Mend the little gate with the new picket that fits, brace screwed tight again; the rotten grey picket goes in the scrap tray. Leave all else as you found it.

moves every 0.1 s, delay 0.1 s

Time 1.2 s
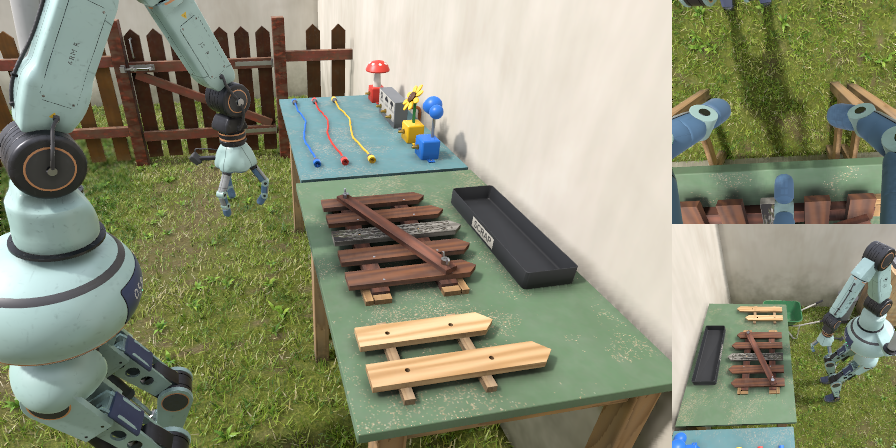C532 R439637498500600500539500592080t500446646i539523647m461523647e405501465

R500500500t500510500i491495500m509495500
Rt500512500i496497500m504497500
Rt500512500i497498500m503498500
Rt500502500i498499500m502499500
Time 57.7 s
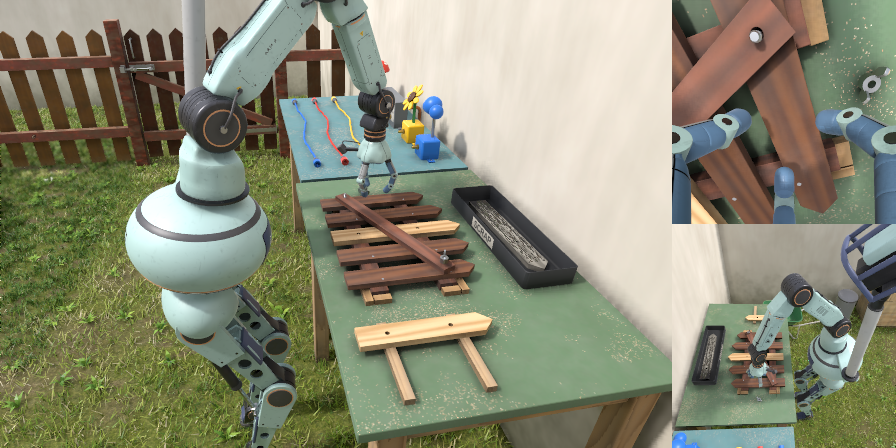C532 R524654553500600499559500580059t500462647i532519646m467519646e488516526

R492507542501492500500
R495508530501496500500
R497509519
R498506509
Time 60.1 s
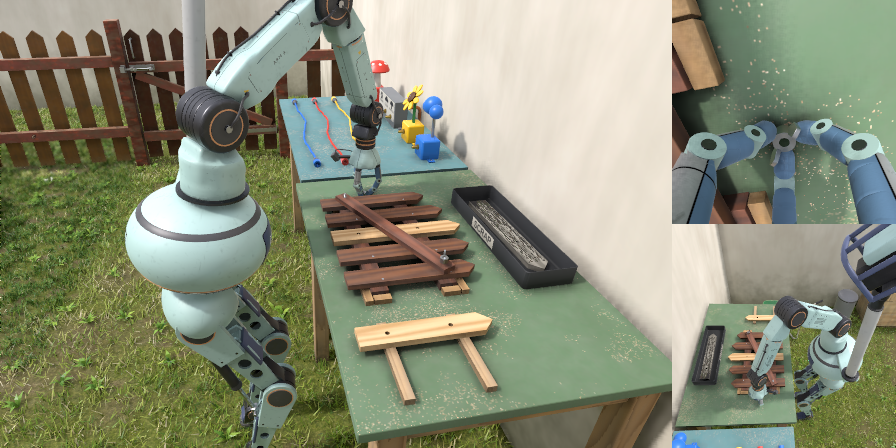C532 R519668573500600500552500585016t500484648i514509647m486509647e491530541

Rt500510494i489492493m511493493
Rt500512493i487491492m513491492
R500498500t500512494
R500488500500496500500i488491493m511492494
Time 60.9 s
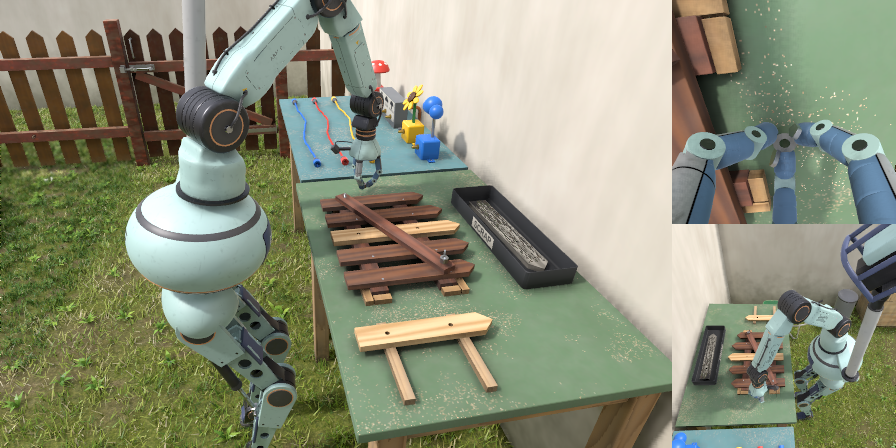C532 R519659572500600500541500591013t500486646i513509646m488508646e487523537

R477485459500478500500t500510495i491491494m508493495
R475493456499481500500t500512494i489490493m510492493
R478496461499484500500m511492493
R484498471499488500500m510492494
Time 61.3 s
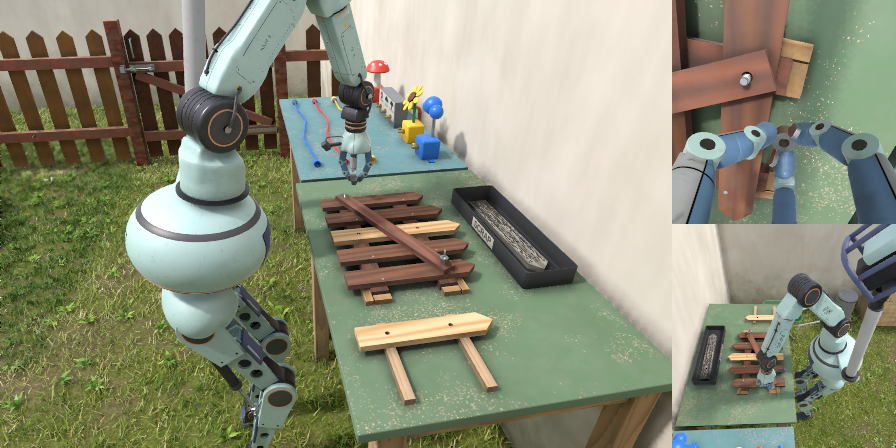C532 R510650557500600500512500599013t500485647i513508646m488507646e480511527

R489498480499492501500t500510495i491491494m508494495
R494499490500496501500t500509496i493492496m505495497
R498500497500498500500
hold
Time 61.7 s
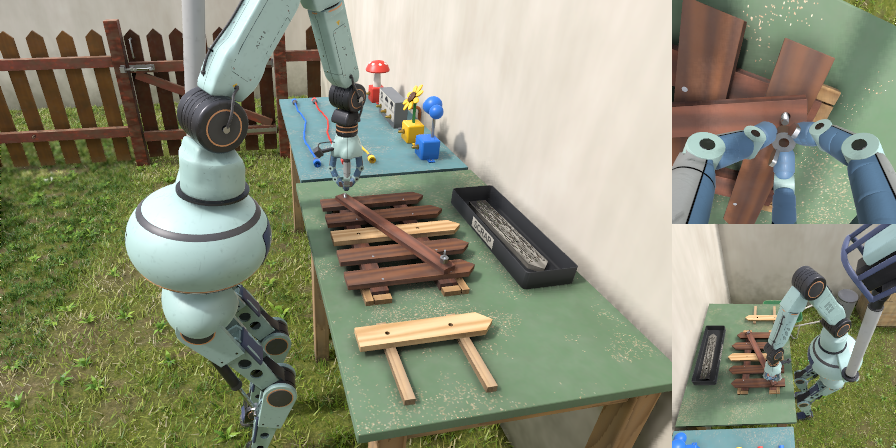C532 R505649547500600500498500600014t500485647i513508646m488507646e478507522

hold
hold
R499502501
R499503501
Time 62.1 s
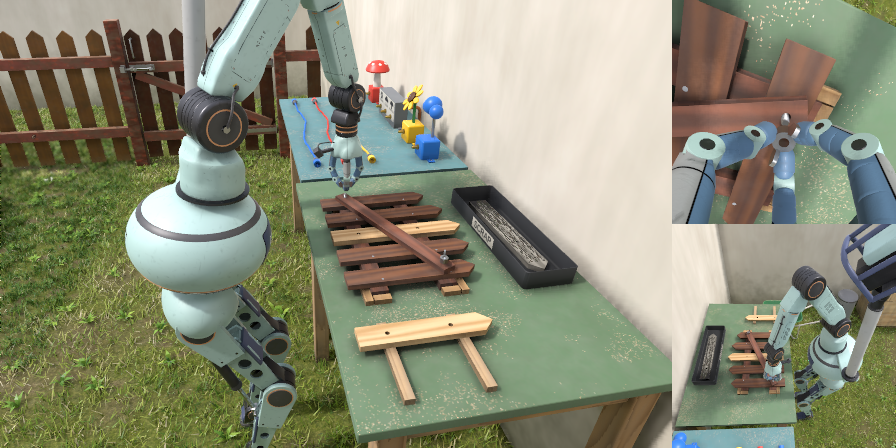C532 R505649547500600500497500600014t500485647i513508646m488507646e478507522

R500504501
R500505500
R500506500t500510495m505494497
R500505500
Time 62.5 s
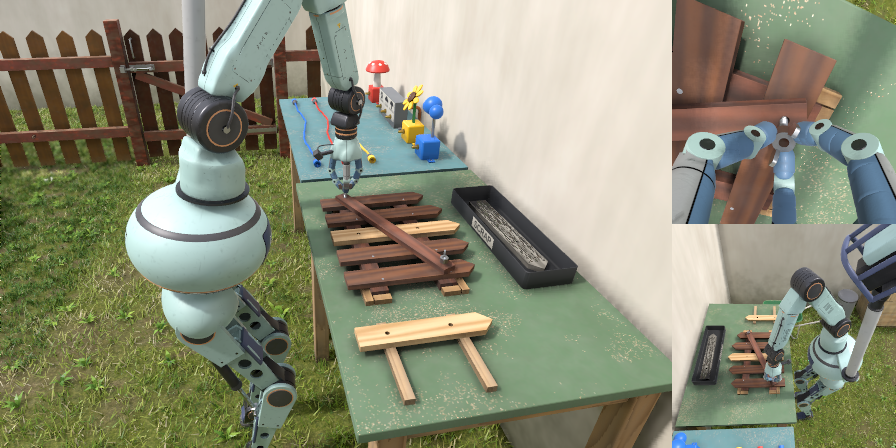C532 R504651547500600500498500600014t500485647i513508646m488507646e479509523

R500505500
R500505500
R500505500
R500504500
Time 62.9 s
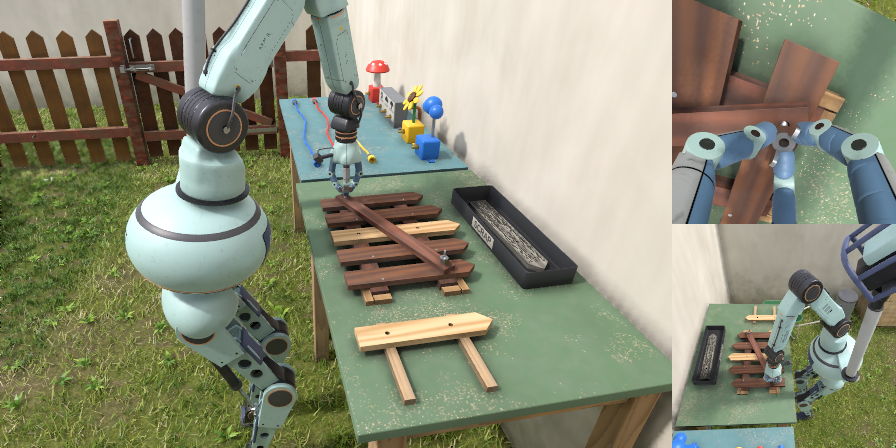C532 R504653547500600500497500600014t500485647i513508646m488507646e481510524

R500505500
R500505500500503500500
R500503500500517500500
R500501500500532500500
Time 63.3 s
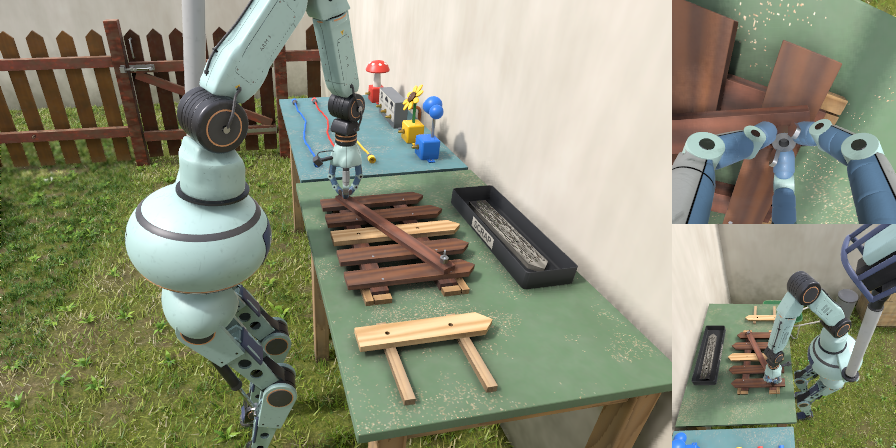C532 R504655547500600500503500600014t500485647i513508646m488507646e482512525

R500500500500539500500t500511495i492491495m505493497
R500500500500537500500
R500500500500523500500t500512495i491491494m506491496
hold
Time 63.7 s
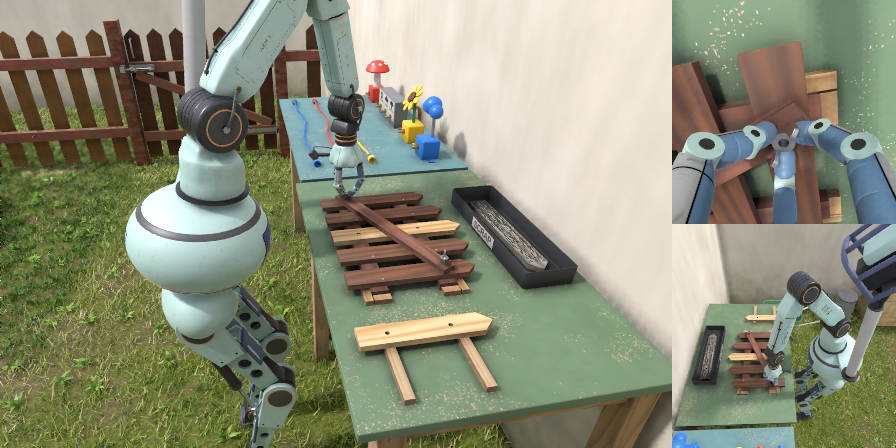C532 R504655547500600500553500585014t500485647i513507646m488508646e482512526

hold
Rt500512494
Rt500509496i493493496m505494497
R500499501t500503499i498498499m502498499
R500497501500501500500t500499500i501501500m499501500
R501497501t500497500i503502500m497502500
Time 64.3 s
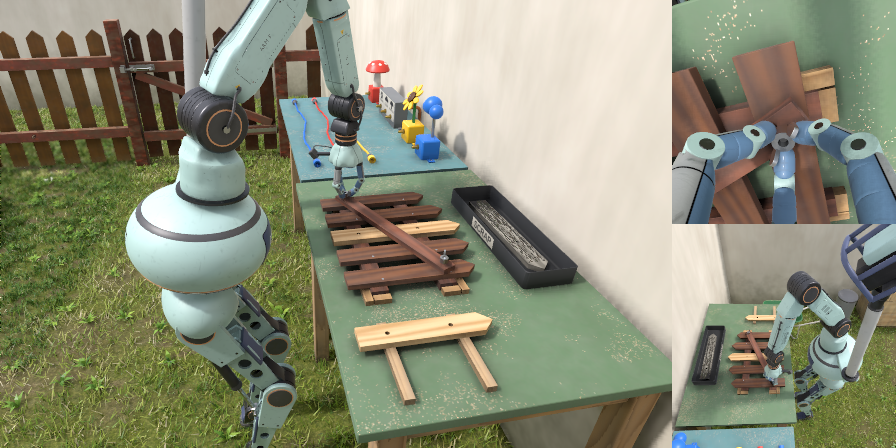C532 R504655547500600500555500583015t500484647i514507646m487508647e482511526

R501497502t500495500i504502500m496502500
R501498503t500484499i514508500m486508500
R501499503t500482498m486507500
R496499508t500488499
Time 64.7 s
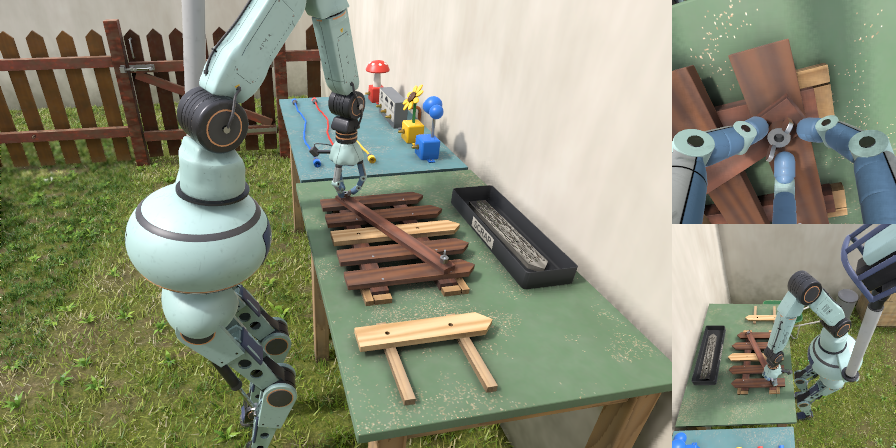C532 R505654548500600500556500583034t500473647i521512647m480512647e481511525

R493498513t500497500
R496499517t500502500
R502500520i501501500
R509500518
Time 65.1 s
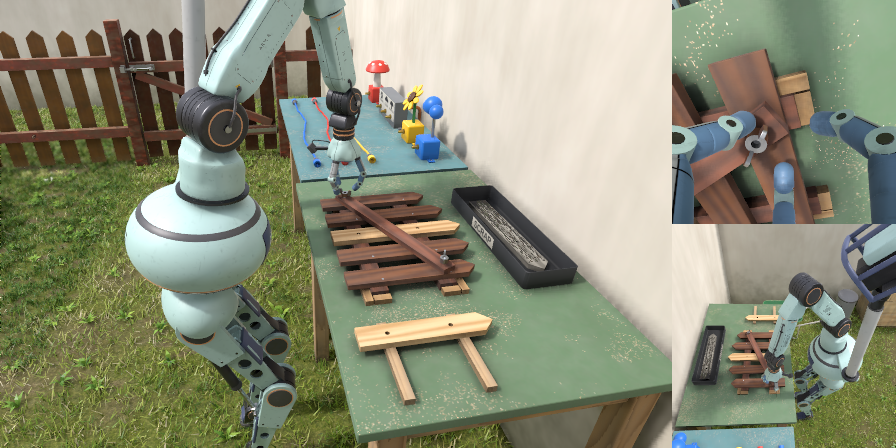C532 R503654554500600500556500583050t500466647i528516646m472516646e480511528

R514500514
R517500507t500503500
R519501501t500504500
R517501493
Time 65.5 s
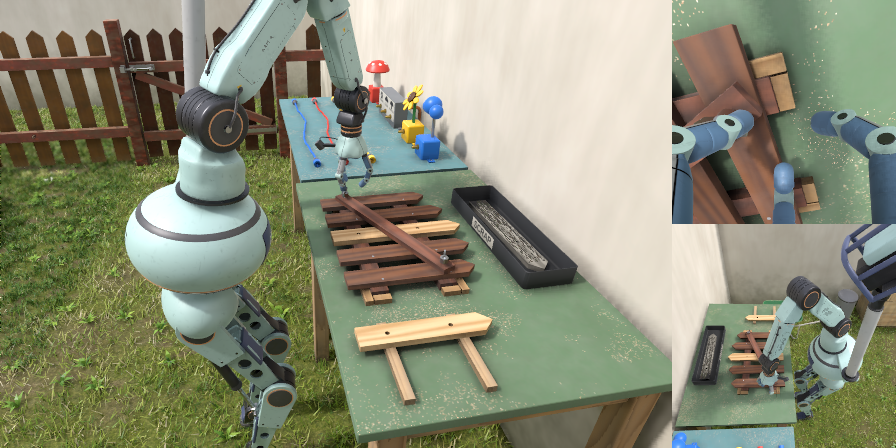C532 R509654559500600500556500583051t500464647i529516647m472516646e482514530

R513500488t500504499
R507500484
R501500482
R494500483t500498501
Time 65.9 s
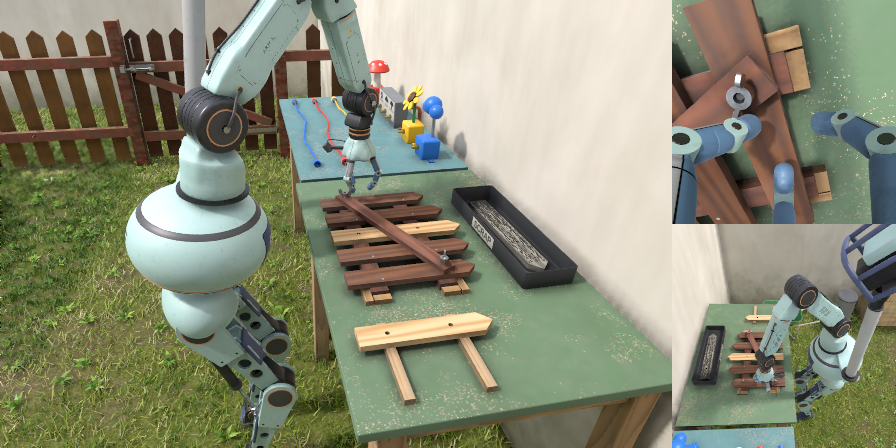C532 R514654554500600500556500583047t500471646i529516647m472516646e484514528

R488501486t500496501
R484501492t500495501
R482500499t500494501
R483500506t500494501
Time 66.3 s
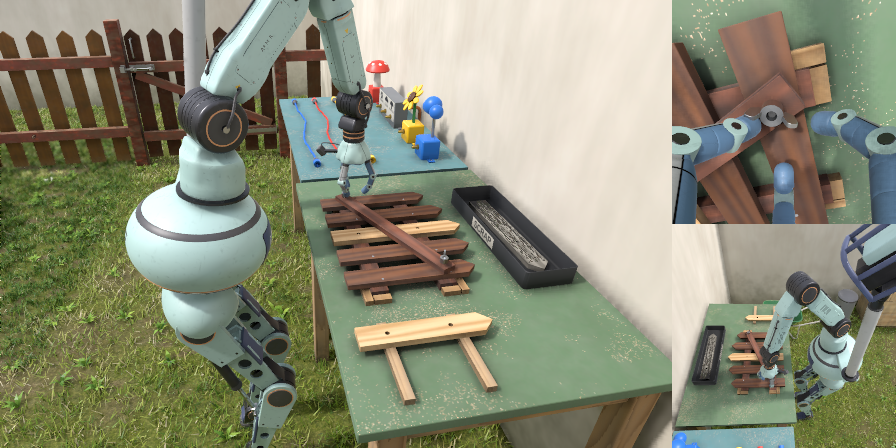C532 R509654549500600500556500583048t500470646i529516647m472516646e483512525

R486500511t500495501
R491500515t500497501
R497501518
R505501517t500502500
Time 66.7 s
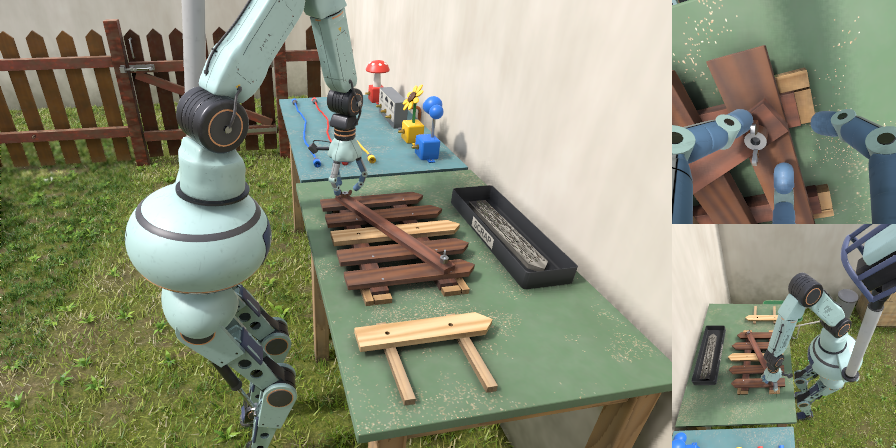C532 R504654554500600500556500583053t500463647i529516647m472516646e480511528

R511500514
R515500509t500505499
R517500503t500506499
R518500496t500507499
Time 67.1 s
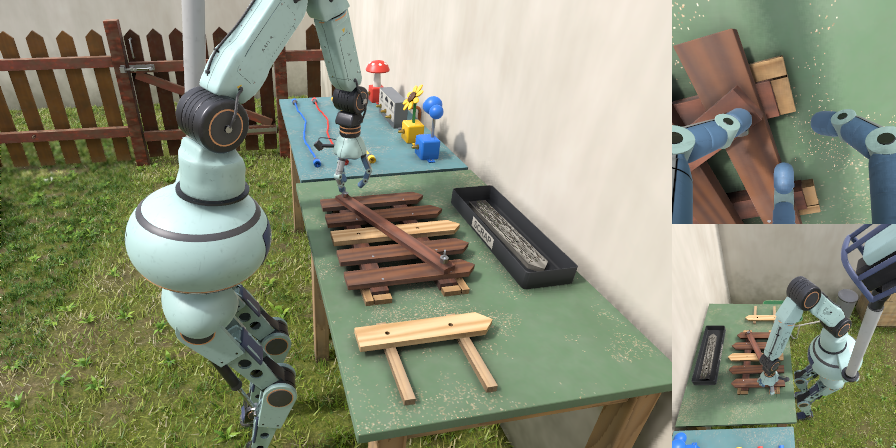C532 R508654559500600499556501583053t500463648i529516647m472516646e481514531

R516500490t500506499
R511500485t500504499
R504500483
R497500483t500499500
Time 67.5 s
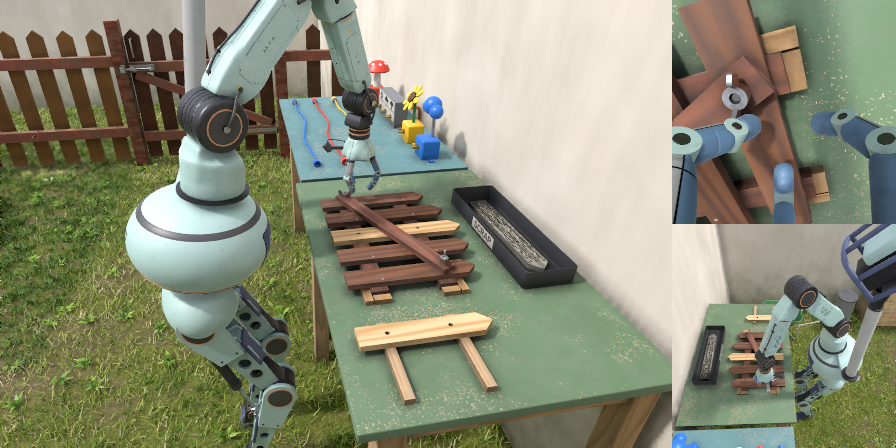C532 R514654555500600500556500583047t500471646i529516647m472516646e484514528

R491501485t500497501
R486501489t500495501
R482501495t500494501
R482500502t500494501
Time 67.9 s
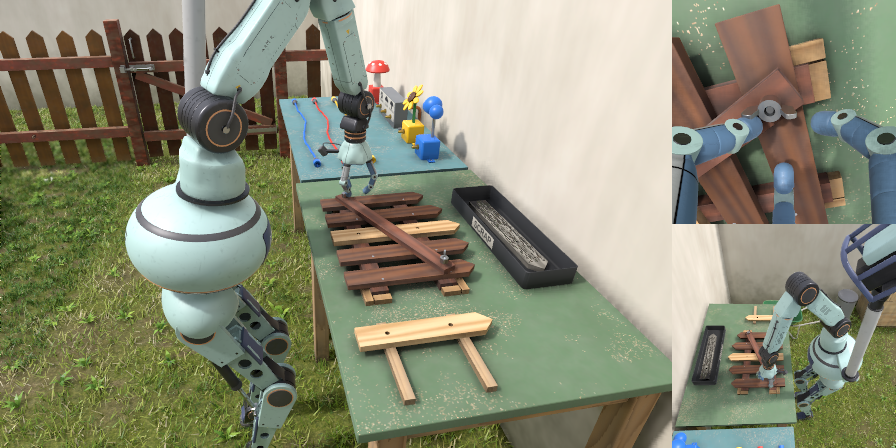C532 R510654549500600500556500583047t500471646i529516647m472516646e483512525

R484500508t500495501
R489500514t500496501
R495500518
R501500518
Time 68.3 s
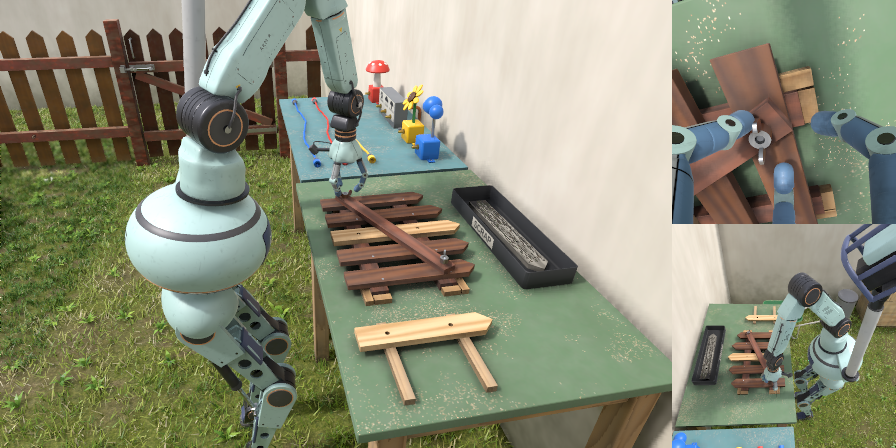C532 R504654553500600500556500583052t500464647i529516647m472516646e481512528

R507500515t500502500
R513500511t500504500
R517501506t500505499
R518501500t500506499
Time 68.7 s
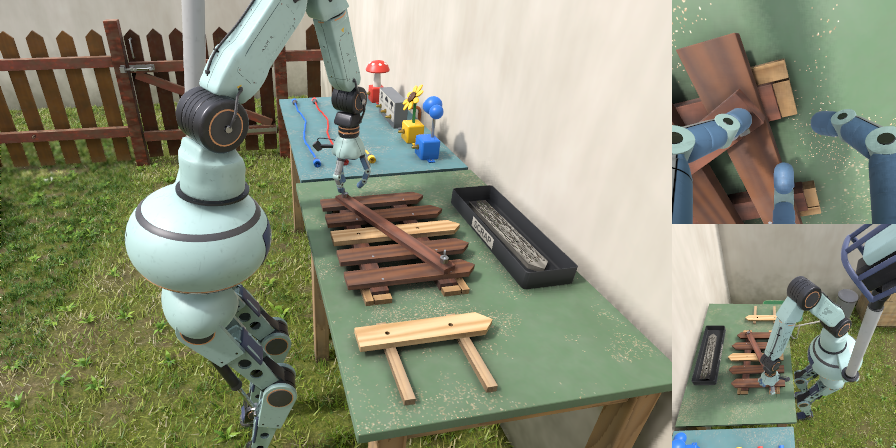C532 R507654559500600499556501583053t500462648i529516647m472516646e481513531

R517500494t500506499
R513500487t500505499
R507500483
R500500482
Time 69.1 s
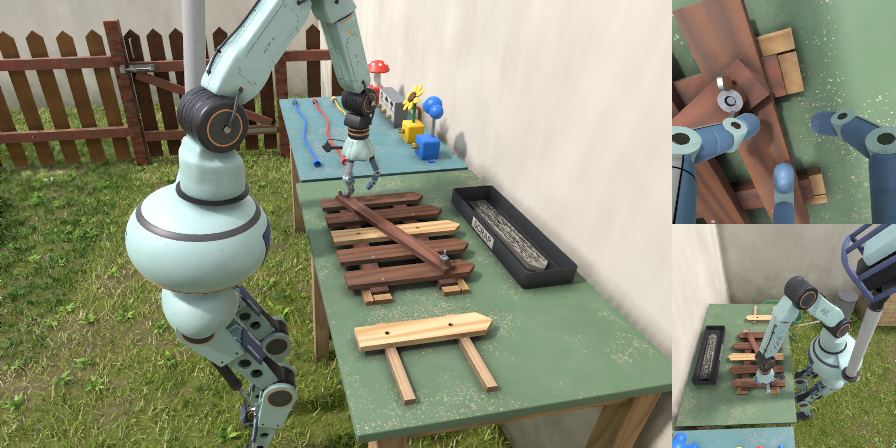C532 R514654556500600500556500583048t500470646i529516647m472516646e484515529

R494500483t500498500
R488501487t500496501
R484501492t500495501
R483501500t500494501
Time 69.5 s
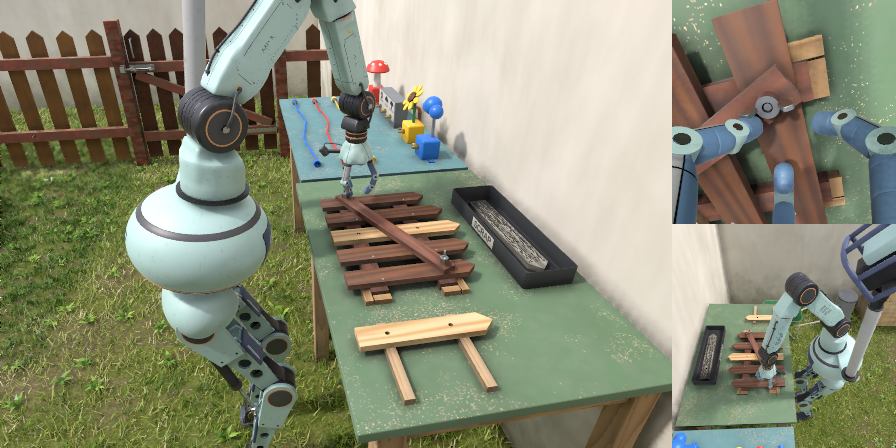C532 R511655549500600500556500583047t500472645i529516647m472516646e484513526

R486500505t500494501
R493501498t500495501
R499502489
R502502490
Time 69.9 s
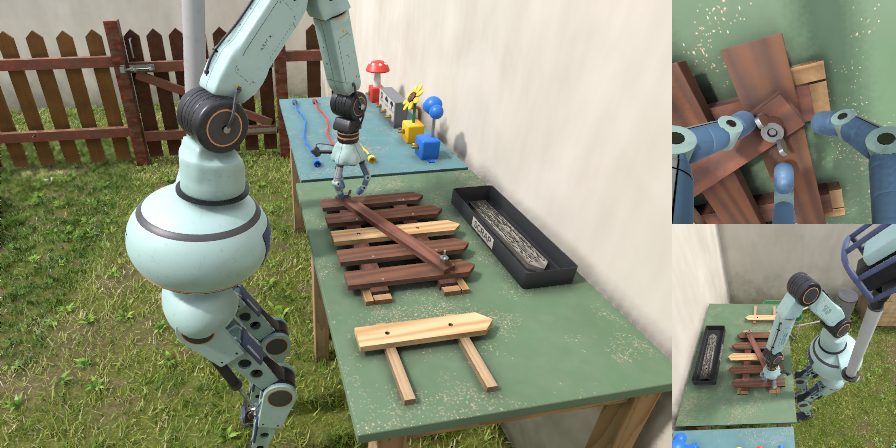C532 R506655549500600500556500583051t500465647i529516647m472516646e482512526

Rt500502500
hold
R500500500
Rt500506500i495497500m505497500
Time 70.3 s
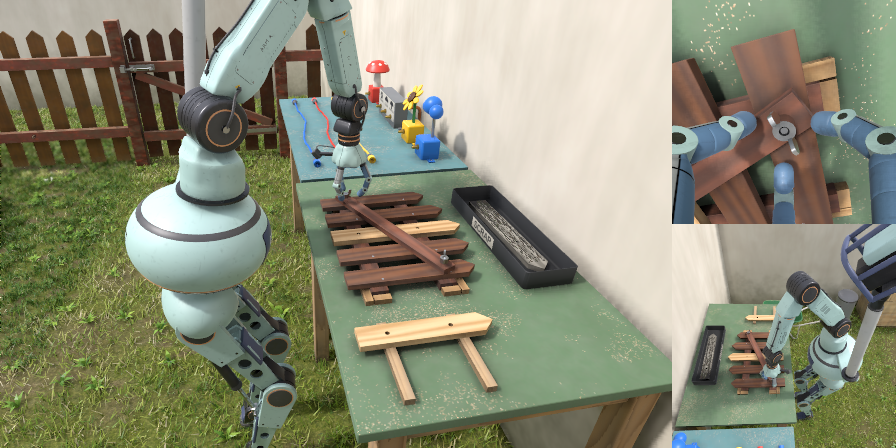C532 R506655547500600500556500583050t500467647i529516647m472516646e483512525

R500501500t500512500i490494500m510494500
R500503500t500512500i490494500m510494500
Rt500511500i489494500m510494500
Rt500504498i495498498m505497498
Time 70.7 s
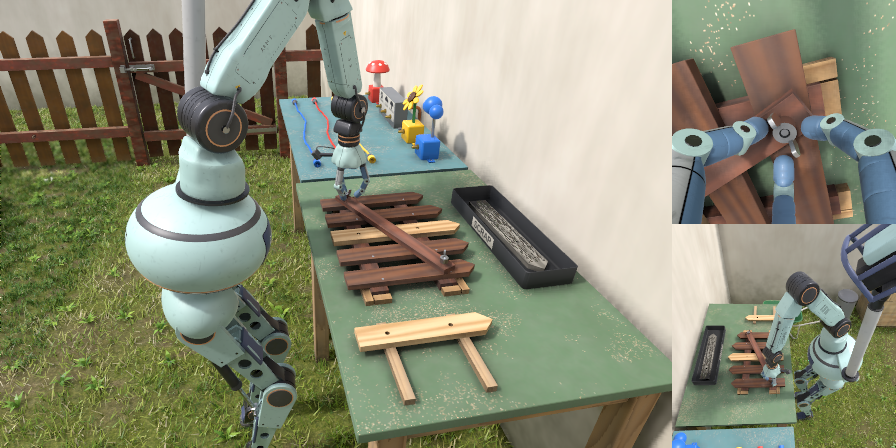C532 R506656547500600500556500583029t500478647i520511647m480511647e483512525

Rt500504500i496498500m504498500
Rt500504499i495497498m505498498
Rt500508497i491494496m509495496
R500500500500502500500t500505498i493496497m506497497
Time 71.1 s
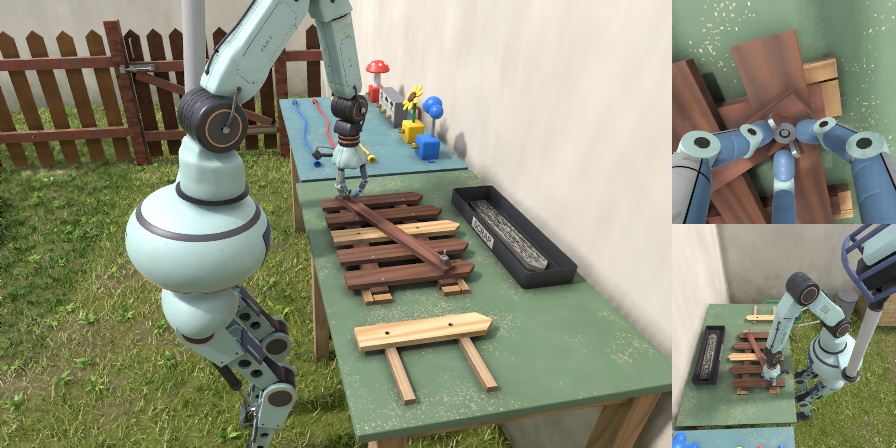C532 R506656547500600500556500583018t500483646i516509646m486508646e483512525

R501500499500511500500t500505498
R501500498500523500500
R500500497500534500500t500504499m499500501
R499500497500542500500i493496496m500499500
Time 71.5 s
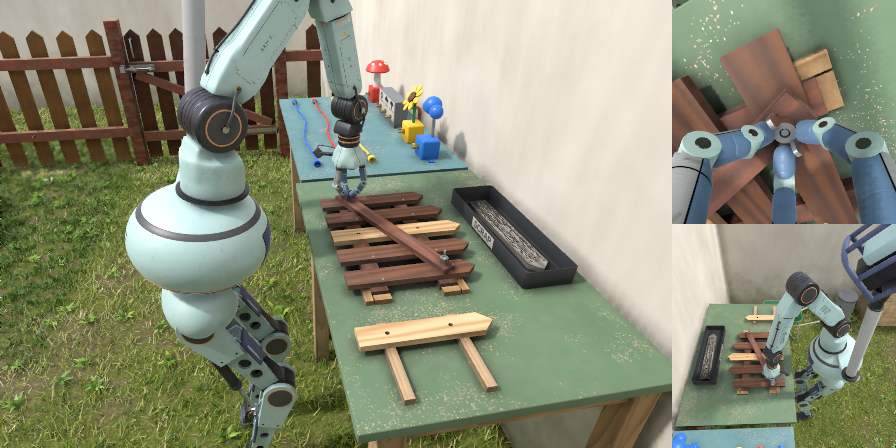C532 R506656546500600500574500567014t500484646i516509646m491506643e483512525

R498500497500546500500t500505498i492495496m501499500
R498500497500547500500i491495496
R497500497501546500500t500504498i493497497m500501500
R497500498501544500500t500502499i494498498m498502501
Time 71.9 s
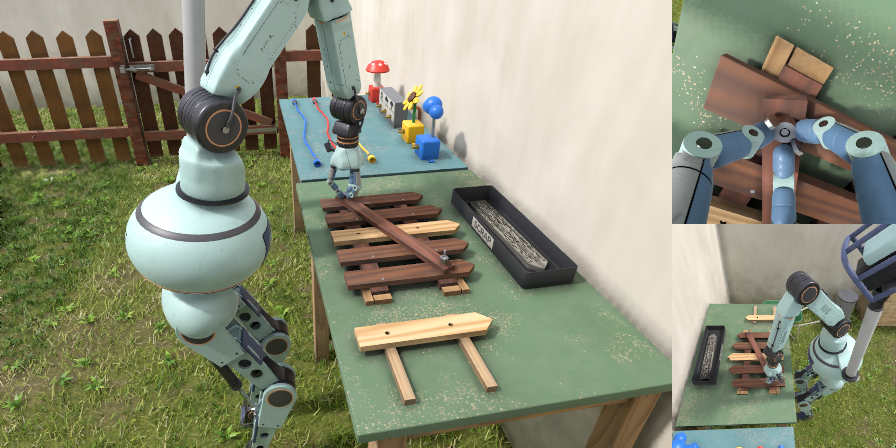C532 R505656545500600500600500505014t500484646i516509646m491505643e483512525

R497500499500538500500i495498498m497502501
R498500500500532500500m497501501
R498500500500528500500
R498500500500527501500i494498498
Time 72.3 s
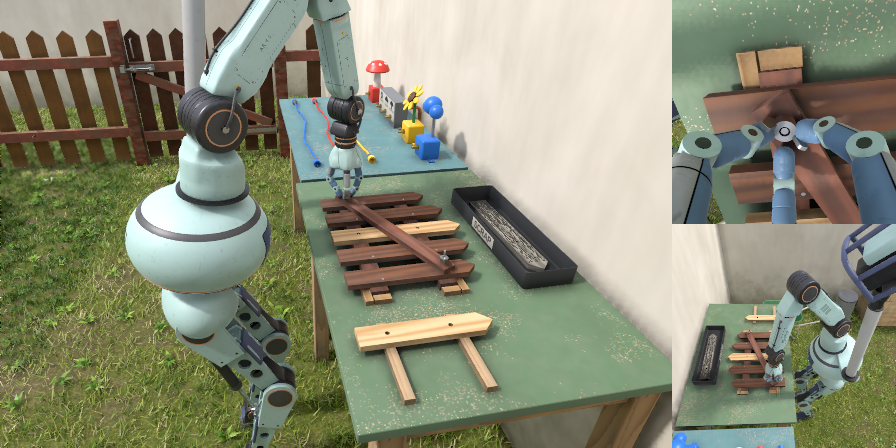C532 R504656545500600500588500452017t500483646i517509646m489507644e483511524

R498500500500528501500t500504498i492498497m501499500
R498500501500528500500t500505498i490497496m503498499
R498500501500528500500t500506497i488497495m504498498
R499500501500526500500i487497495m504498498
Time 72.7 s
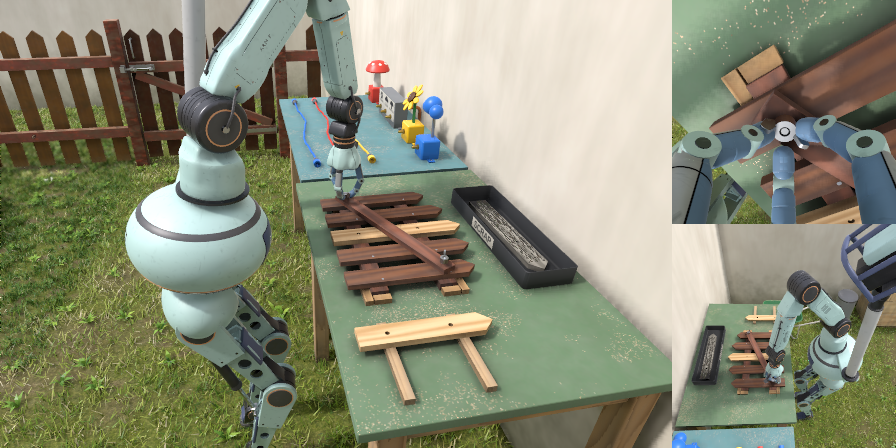C532 R503656545500600500561500421016t500484646i518509647m490506644e482511525

R499500501500520500500t500506497m504498498
R499500500500514500500m502499499
R500500500500497500500t500505498
Ri485498494
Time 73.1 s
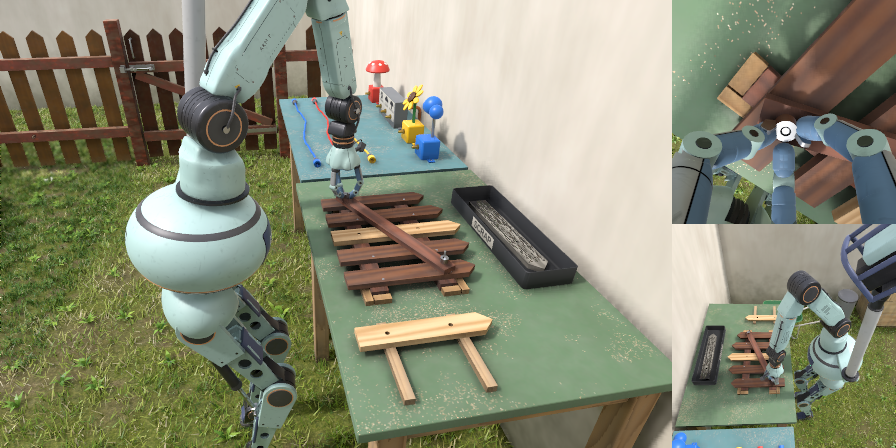C532 R503656545500600500540500408013t500485646i519509647m493504642e482511525

hold
hold
hold
R501500499500495500500t500503499i490497496
R501500498500489500500t500501500i496499499
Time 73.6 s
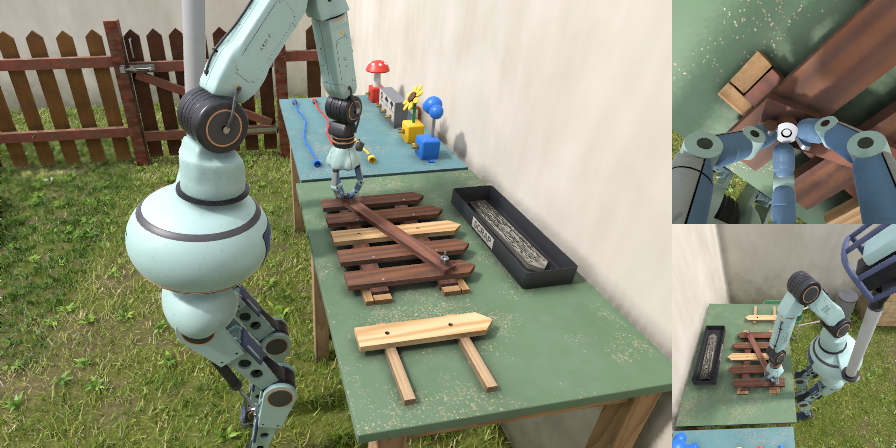C532 R503656545500600500547500412012t500485646i517510647m493504642e482511525

R501499498500487500500t500499500i501500500m499501500
R501496498500488500500t500497499i504501500m497502500
R501488499500493501500t500495499i505502500m495503500
R502479498500497501500t500484500i513507500m483510503
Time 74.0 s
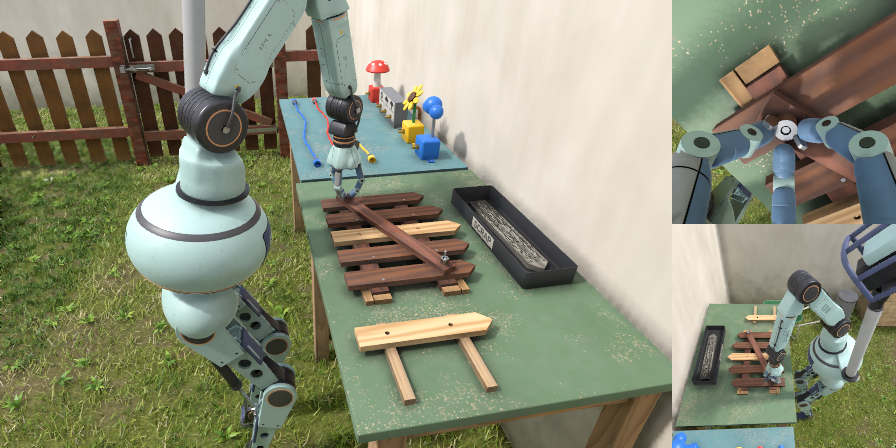C532 R503655545500600500562500422016t500482646i519511647m492505642e482511524

R509479487500496500500i509506500m483510504
R518483474500494500500i506504500m485509504
R527490463500492500500i502501500m491505502
R532495455500489500500
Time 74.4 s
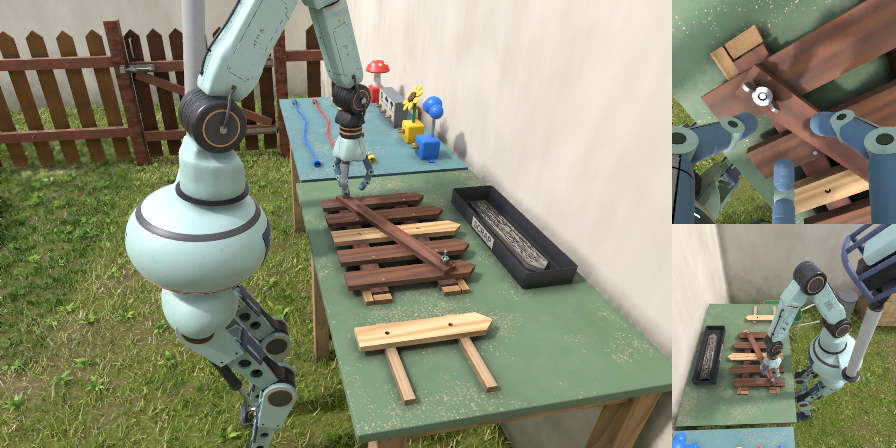C532 R509646537500600501568501426047t500467646i528516647m475514646e478506517

R533498452499488500500
R534498452499489499500
R534498452499489499500
R534499452499488499500
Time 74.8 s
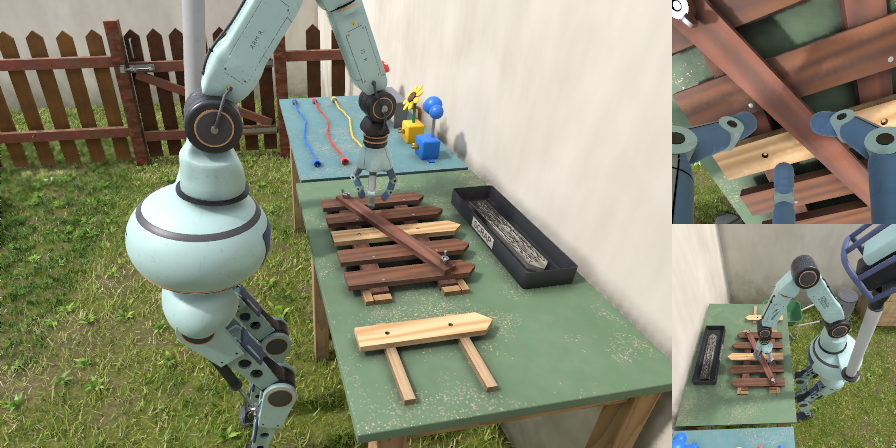C532 R523645516500600501579501439049t500467646i528516647m472516646e483506506

R534500452499488500500
R533501453499489500500
R533501453499490499500
R533501453499490499500
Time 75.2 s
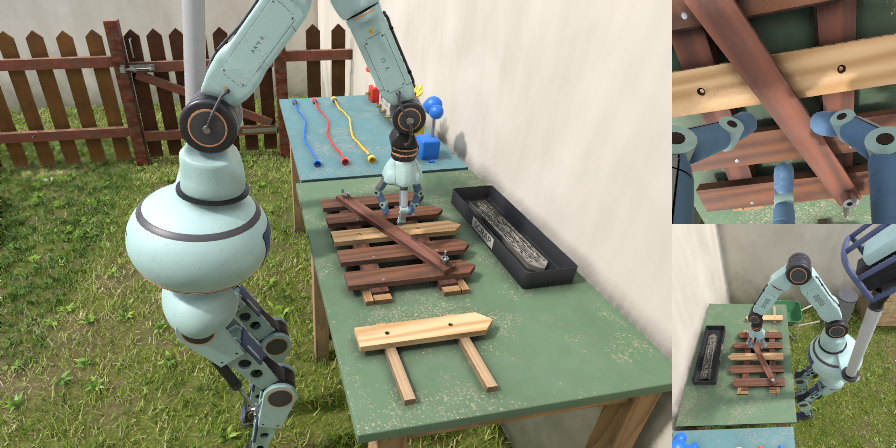C532 R538645495499600501588501453049t500467646i528516647m472516646e489509497

R533502453499490500500
R532502455499490500500
R528502460499491499500
R523501467499493499500
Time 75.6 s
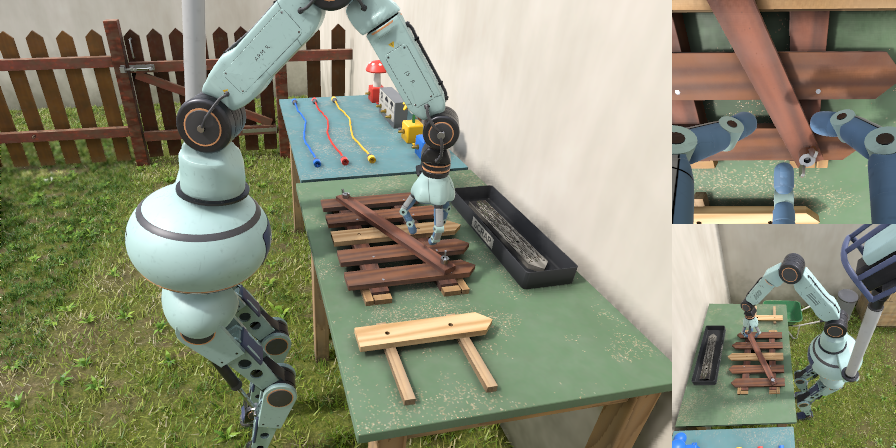C532 R552646475499600500594501467049t500467646i528516647m472516646e496516487

R517500476499495499500
R512500484500497500500
R506501492
R502501498
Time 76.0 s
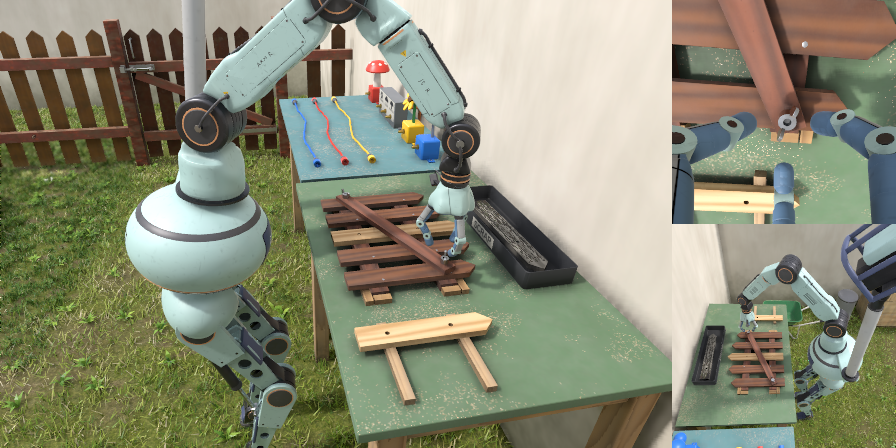C532 R558646465499600500596501474049t500467646i528516647m472516646e500521481

R500500500499500499500
hold
hold
R513503498
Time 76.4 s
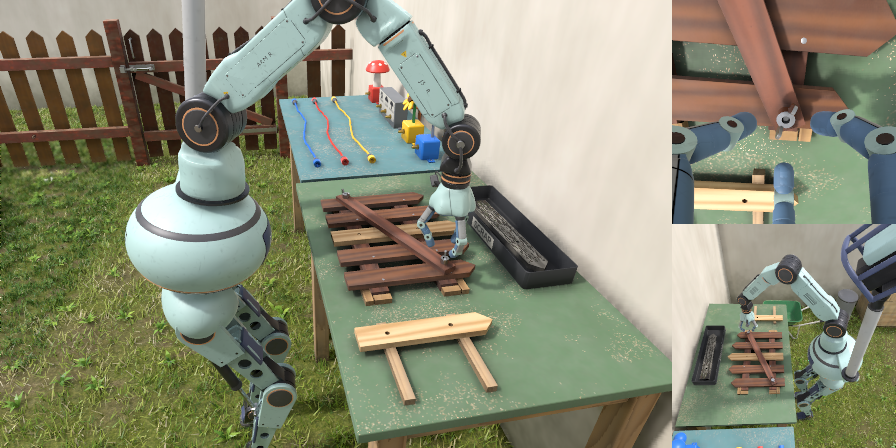C532 R559646465500600500596500474049t500467646i528516647m472516646e501521481

R527506496
R533508495
R529508495
R517510493
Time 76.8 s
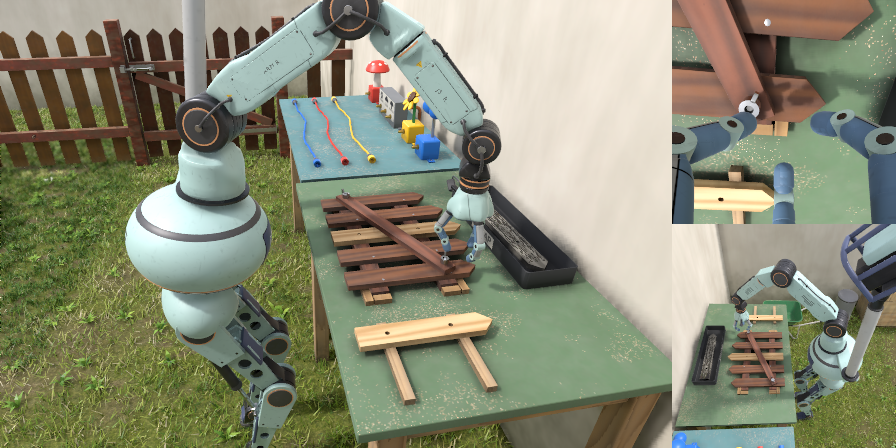C532 R570649463499600500596500474049t500467646i528516647m472516646e506527480

R504511492
R496510491
R492508490
R488504492
